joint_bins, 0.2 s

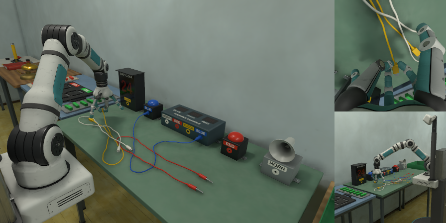R joints -43 36 84 0 58 -41, 512 417 63, 1 1 -100, 12 99 1, 11, tips 0 3 143, 89 -28 145, 17 20 146, -10 3 147, -95 -31 143. Torso joints 562. Base. Camera -67 -646 582, 65 64 -41, 70 -71 2

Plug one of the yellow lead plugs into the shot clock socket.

128 131 124 127 122 160 0 128 128 128 128 128 128 128 128 128 129 127 128 128 128 128 128 128 128 128
